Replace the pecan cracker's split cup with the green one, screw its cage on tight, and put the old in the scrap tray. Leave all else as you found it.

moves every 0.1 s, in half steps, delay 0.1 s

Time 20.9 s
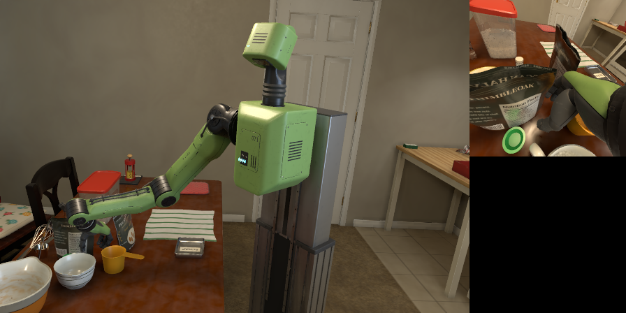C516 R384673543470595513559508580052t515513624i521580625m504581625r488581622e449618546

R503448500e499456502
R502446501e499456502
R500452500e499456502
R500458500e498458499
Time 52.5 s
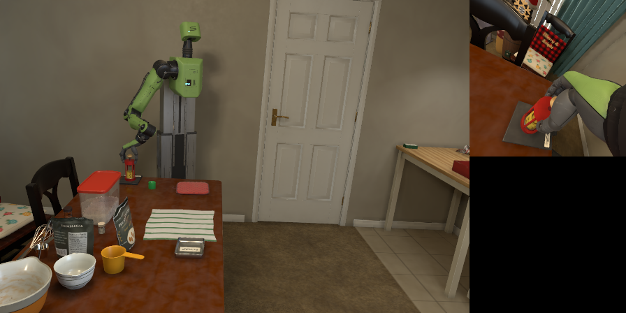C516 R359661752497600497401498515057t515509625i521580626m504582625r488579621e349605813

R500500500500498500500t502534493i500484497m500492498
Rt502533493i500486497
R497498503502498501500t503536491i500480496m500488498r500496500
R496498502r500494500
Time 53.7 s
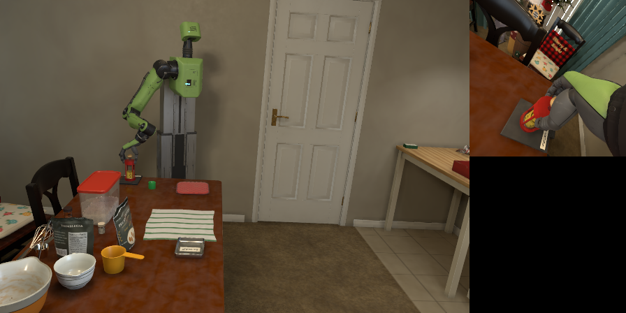C516 R360661752500600500400500496049t521513625i520577625m503578625r487573621e345603815

R500498500501458496500t492531493i501484497m502493499
R500498500501446496500t491530493i501486497
R502498501501426496500t490528494i500487498m502494499
R503498503500408497500t490528494i500489498m501495499
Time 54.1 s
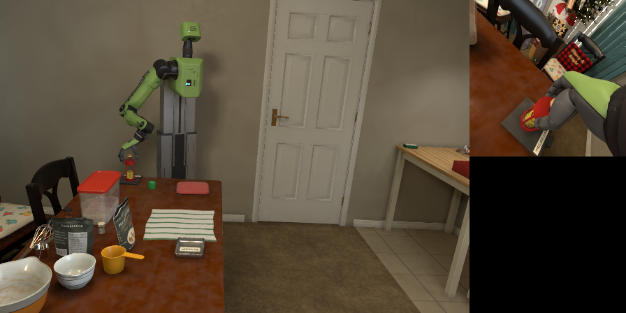C516 R360660751503600502411503454050t519511625i521574625m504577625r487573621e336597820

R505500504500398497500t498529494i500489498m500494498
R505500507500396500500t500531494
R504500508500394500500t500535493i499488498m500494499
R504500508500394500500t498537492i499487497m500494499
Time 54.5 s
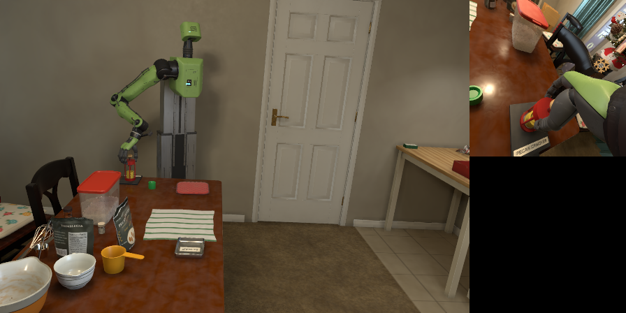C516 R361660751500600503459503409050t521509625i521573625m504575624r487573621e321579820

R502500510501394498500t497537491i499486497
R498500509501396498500t497534492
R495500506500410497500t496531493i500485497
R495498506498424496500t496528494i500485497
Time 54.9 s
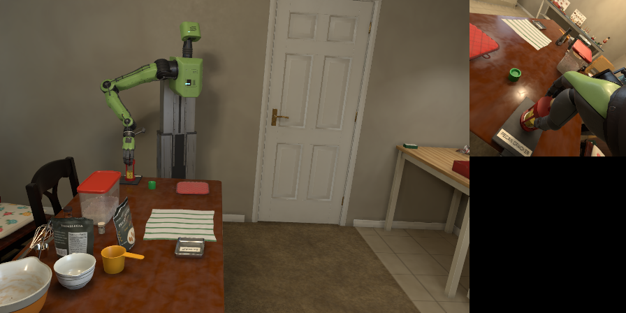C516 R362660753499600501541502409049t521512625i521575625m504577625r487573621e313560809

R492498506494434498500t496527494i499486497
R492498506491444498500t496525495
R493498502493466499500t496524496
R494498501496484499500t497526495i499482497m501489497r500496499
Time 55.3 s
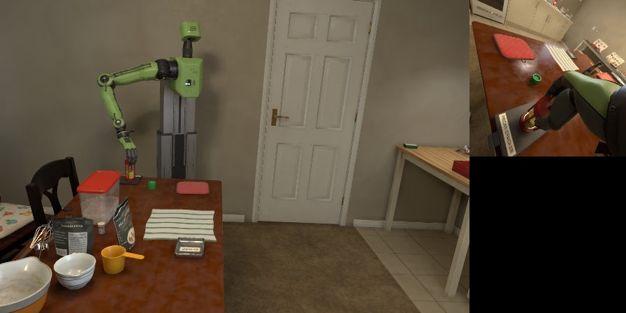C516 R362660754501600496572497431050t520514624i521577625m504579626r487574622e313555804

Rt497528494i499480496m501487496
Rt497529493
Ri499479495
hold
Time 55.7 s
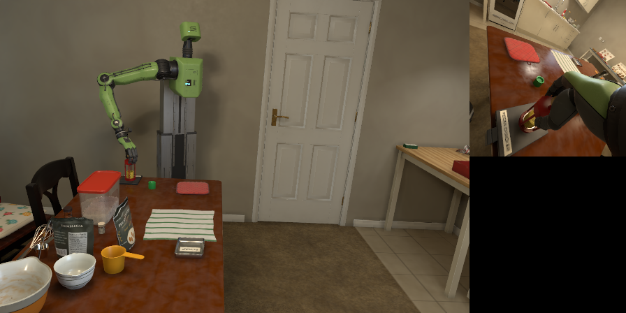C516 R361660754502600496575496434049t521515624i521578626m504580626r487573621e313555804

Rt497522496i500484497m500490497
R497498497500502500500t499507499i500494499m500496499r500499500
R497498497502506501500t500499500i500501500m500501500r500501500
R498500499502510501500t500498500i499502500m500502500r500502500
R498500499504516501500t500497500i499502500m500503500r500504500
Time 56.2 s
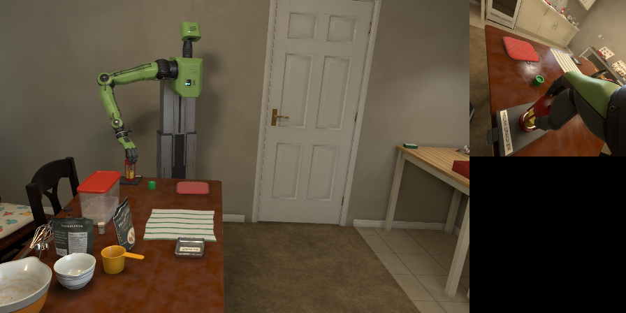C516 R361660754501600497572497431053t521513624i522581626m504582626r487574621e313555804

R501502496509534502500t500496500i499503500m500503500r500504500
R502504494509554505500t497493500i500507500m500507500r500512500
R502502494506570505500t496495500i500507500m500505500
R501498496503582503500t496497500i500504500m500501500
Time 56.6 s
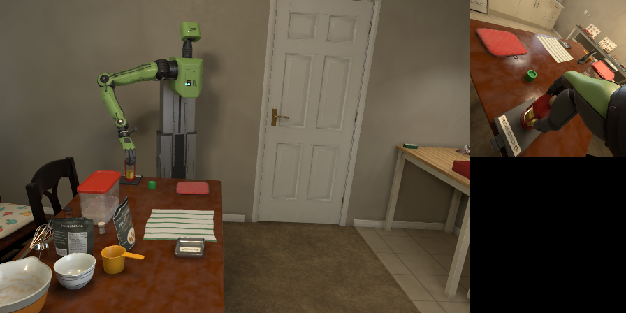C516 R361660753499600504534504406067t518507625i521588626m504589626r487586621e313558807

R500498497499592502500t497499500i500500499
R498500496497600500500t498500500i500498500
R498500496498604499500i500499500m500499499
R498500496500604500500
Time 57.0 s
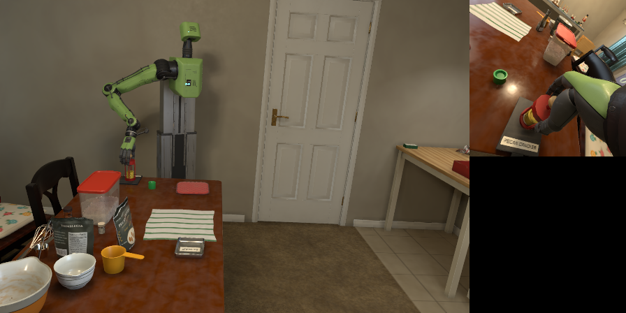C516 R361660753502600503459504409066t516506625i521587626m504587625r487587621e319577820

R497498495502604501500
R497498495502604501500
R493500496500604503500
R493500499498602506500
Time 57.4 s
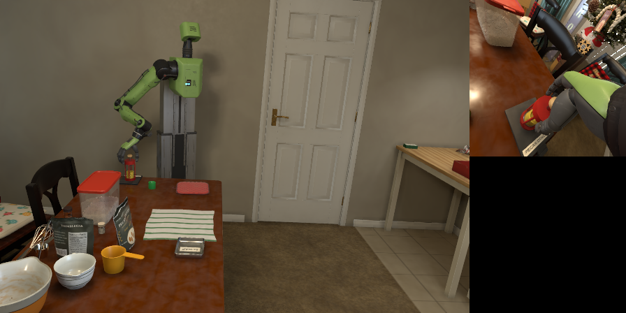C516 R360660752503600500406503466066t516506625i521587626m504587625r487587621e336597820

R494498501495598509500
R496500502492588509500
R499500502494554508500
hold
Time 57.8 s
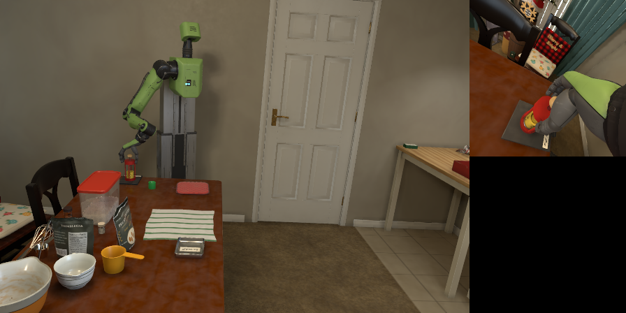C516 R360660752497600496401498516066t516506625i521587626m504587625r487587621e348605813

hold
hold
R498500499500498500500t499504500i500496500m500496500r500495500
R500498497t499511500i500489500m500490500r500489500
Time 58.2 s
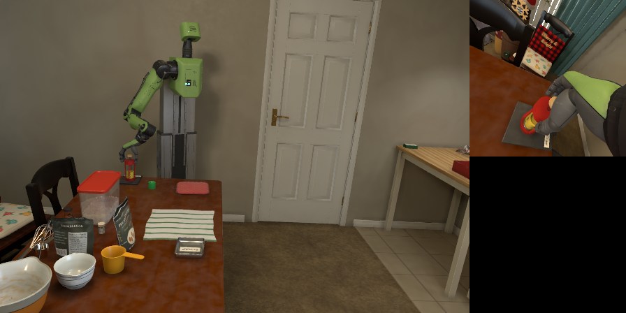C516 R359660752497600496401497516062t515507625i521585626m504584625r487585621e348605813

R501498498500496500500t500505500i500498500m500499500r500495500
R500500500501494498500t501511500i500498500m500501500
R498500499506484499500t501519498i500496499m500500499
R498498499508470496500t501520497i500493499m500497499
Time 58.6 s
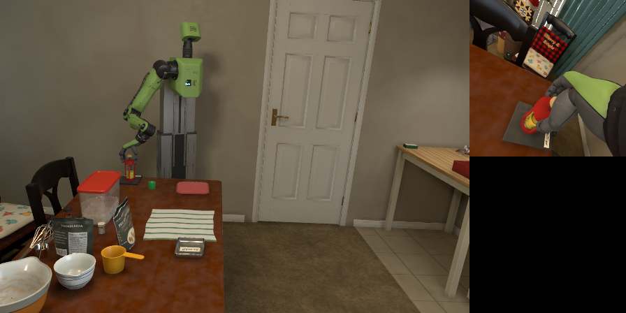C516 R360660752498600497401498510055t516511625i521580625m504583625r487581621e348605813

R497498500508442494500t501524496i500490499m500492499r500498500
R497500500505414491500t499524496i500490499m500492500r500494500
R499498504504400493500
R501498506501394496500t495524496i499495499
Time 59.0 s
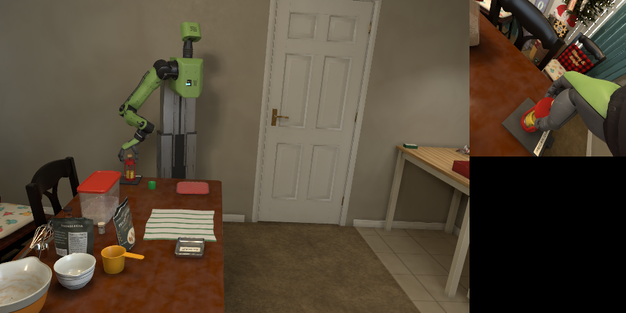C516 R360660751502600502411503454049t521512625i521574625m504578625r487576621e336597819

R502500507501392498500t496524496i499494499
R504500508500392500500
R502500510500392500500t494524496i500495499
R500500510501392498500t493523496i500496499
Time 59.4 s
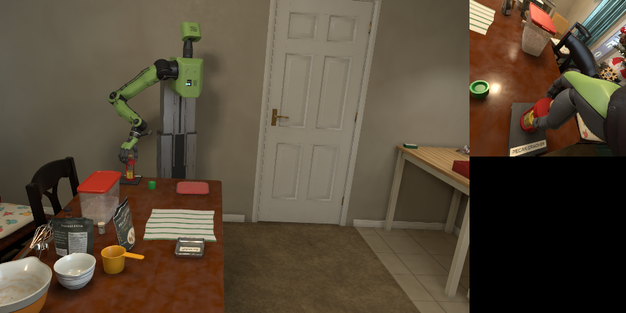C516 R362660751500600503472503404049t524512625i521574625m504577625r487575621e320577820

R497502510501392498500t493521496
R494502508501396498500t493519497
R493500505500410497500t493516498
R491500505497426497500t493517498
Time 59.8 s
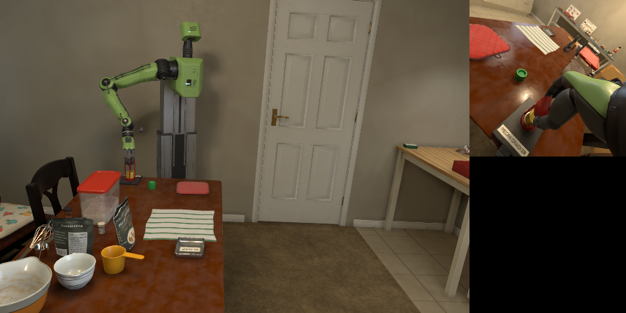C516 R362660753499600501551501414049t523514625i522576625m504579625r487575621e313559808

R489500504494436498500i499493499
R490498502491444498500t494517497i499492499m501493498
R492498501491464498500i499491499
R494498498496484499500i499490499m500491498
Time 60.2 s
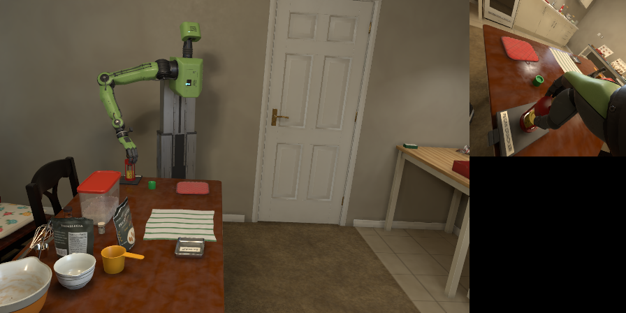C516 R361660754502600496576496436049t523516624i522578625m504581626r487576621e313554803

Rt495517497i499488498m500490497r501499500
R495500496t495517497i499487498m500489497r501497500
hold
Rr500496499
